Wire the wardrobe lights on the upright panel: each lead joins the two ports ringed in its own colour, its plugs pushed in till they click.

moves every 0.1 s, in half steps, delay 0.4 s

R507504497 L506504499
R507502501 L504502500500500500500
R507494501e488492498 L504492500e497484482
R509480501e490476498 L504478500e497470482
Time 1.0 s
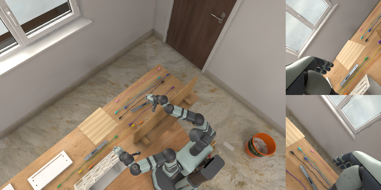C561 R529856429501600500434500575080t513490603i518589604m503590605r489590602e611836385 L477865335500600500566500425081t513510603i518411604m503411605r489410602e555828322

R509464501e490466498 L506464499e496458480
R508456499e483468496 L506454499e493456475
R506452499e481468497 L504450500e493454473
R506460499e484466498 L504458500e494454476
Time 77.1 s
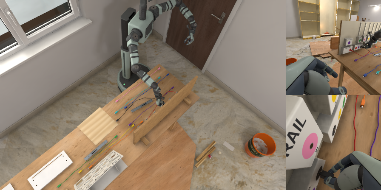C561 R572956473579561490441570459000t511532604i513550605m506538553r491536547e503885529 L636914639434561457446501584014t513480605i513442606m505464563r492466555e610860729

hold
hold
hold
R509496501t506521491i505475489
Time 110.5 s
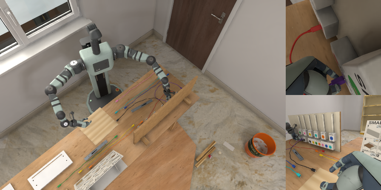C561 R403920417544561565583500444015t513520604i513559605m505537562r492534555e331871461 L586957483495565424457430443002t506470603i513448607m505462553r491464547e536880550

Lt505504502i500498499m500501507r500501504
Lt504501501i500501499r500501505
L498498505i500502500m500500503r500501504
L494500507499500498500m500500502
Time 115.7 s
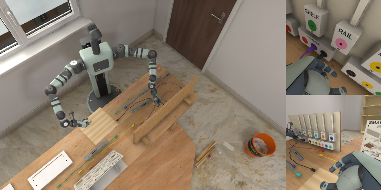C561 R403920417544561565583500444015t513520604i513559605m505537562r492534555e331871461 L551945464477557421409459496015t513480604i513441605m506464562r492466556e538880562

L429520426501546471500
L434528433499546472500e467520427
L443532444500542474500e466526436
L459532461499534478500
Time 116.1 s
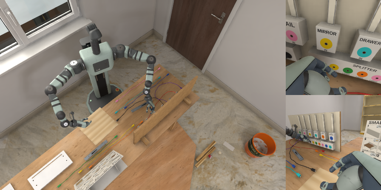C561 R403920417544561565583500444015t513520604i513559605m505537562r492534555e331871461 L534948446465564432406479528015t513480604i513441605m506464562r492466556e535881546

L475526478500524485500
L490514491499512492500
L497504499499504498500
hold
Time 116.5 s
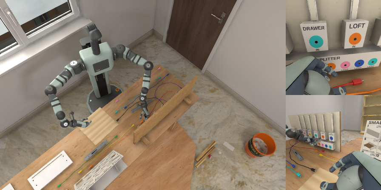C561 R403920417544561565583500444015t513520604i513559605m505537562r492534555e331871461 L521954433458572445418496556015t513480604i513441605m506464562r492466556e528885534

hold
hold
hold
L502498504
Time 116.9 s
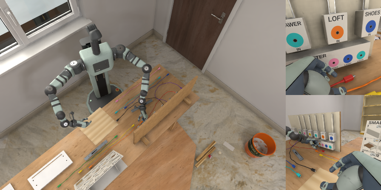C561 R403920417544561565583500444015t513520604i513559605m505537562r492534555e331871461 L518957430458574448423500563015t513480604i513441605m506464562r492466556e527886532

L502498506
hold
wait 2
L497508484497498497500t500498500i500503500
L494520466492496492500t500495499i500504499
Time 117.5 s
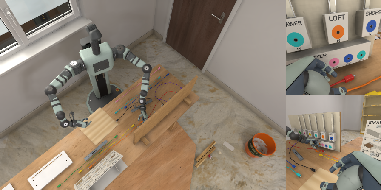C561 R403920417544561565583500444015t513520604i513559605m505537562r492534555e331871461 L519957431458574448422500563015t513480604i513441605m506464562r492466556e527886532

L491530463491494489500t500499500i500501500
L490534467490492487500t500498500i500502500
L491530480492492491500t501493498i501507498m500500498r500500498
L493524490495496493500t500498500i500501500m499500500r500501500
L497516497496498495500t500497501i500503501
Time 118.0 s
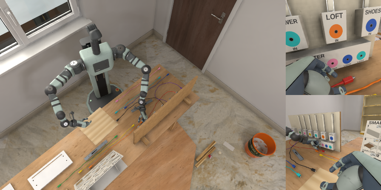C561 R403920417544561565583500444015t513520604i513559605m505537562r492534555e331871461 L518960426461574445421504562012t513478604i513443605m506464562r492466556e523890527

L497514499497498497500i499495501m500500501r500500501
Lt500498500
Lt499496500
Lt498496500
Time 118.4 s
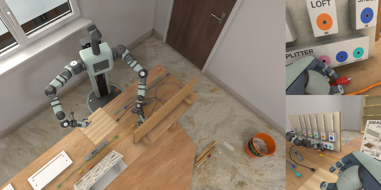C561 R403920417544561565583500444015t513520604i513559605m505537562r492534555e331871461 L517966422469574440420513558006t513474604i513446604m505464562r492466555e518896523

hold
Lt497496500i500499500
Lt497496500
L501494506t497496500
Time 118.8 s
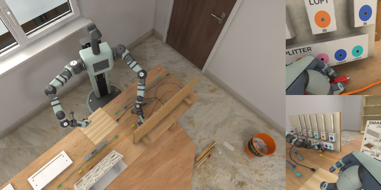C561 R403920417544561565583500444015t513520604i513559605m505537562r492534555e331871461 L517967421470573439419514557006t515471604i513443605m505464562r492466556e517897523

L498480512t497495500
L503458523500492504500t498498499i500503500
L507440536501484513500t500493497i501508499m500500498r500500498
L522432560501472522500t501489495i502513497m500500497e550464555
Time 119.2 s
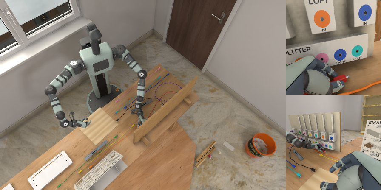C561 R403920417544561565583500444015t513520604i513559605m505537562r492534555e331871461 L516967421469573439419514557002t515467605i513442605m505464562r492466556e517896523

L537432580498462527500t501488495i502513497r500500497e553472573
L553444593499458529500t501488495m500500497e550478581
L561456596500458530500t502487494i502514495m500500497r500500498e542484582
L566470598501456532500t502486494i502515495r500500498
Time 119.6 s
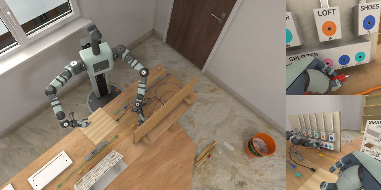C561 R403920417544561565583500444015t513520604i513559605m505537562r492534555e331871461 L517958426470572437414509551000t513465604i513443605m505464561r492466555e525889530

L569478599501456532500m500500497r500500498
L573486599500458530500r500500498
L576490596498458531500
L580498594499456533500m500500498r500499498
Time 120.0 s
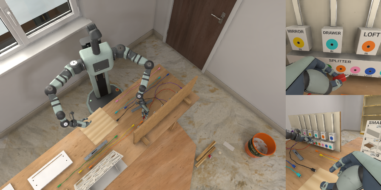C561 R403920417544561565583500444015t513520604i513559605m505537562r492534555e331871461 L528947445476565428403489522000t513464604i513444605m506464558r492466552e535885548

L581502593501456532500
L582506591501456532500
L583508586500458530500m500499499r500499498
L587514582500456530500
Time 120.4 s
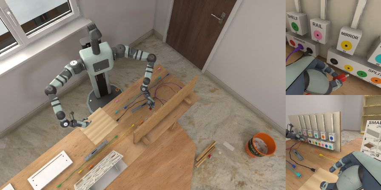C561 R403920417544561565583500444015t513520604i513559605m505537562r492534555e331871461 L544944465485560421406467492000t513464604i513444605m506464555r492466550e539882565

L587518576501456532500e499500529
L589524564501456532500e499506507
L587528550502458530500e501506487
L575528527501466523500e501510471
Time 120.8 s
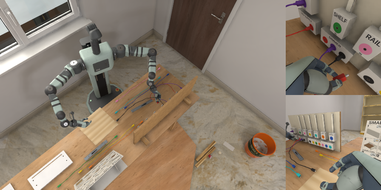C561 R403920417544561565583500444015t513520604i513559605m505537562r492534555e331871461 L561946484497558418423447465000t513464604i513444605m506463554r492465548e539880576

L559526510501476517500
L540522496499488509500
L525514492
L512506493
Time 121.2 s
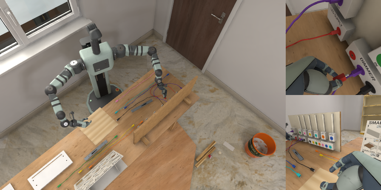C561 R403920417544561565583500444015t513520604i513559605m505537562r492534555e331871461 L580951497510559420451433445000t513464604i513444605m506463553r492464547e539881575

hold
hold
hold
hold
